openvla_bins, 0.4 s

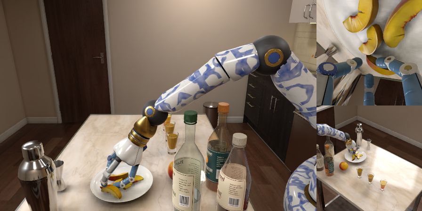R -146 227 700, -55 82 16, 47 46 -75, 29, tips 0 -23 146, 19 11 146, -20 11 146. Camera 1444, -1 -95 -33

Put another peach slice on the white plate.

139 120 133 128 128 128 69 128 124 128 131 131 128 125 130 128
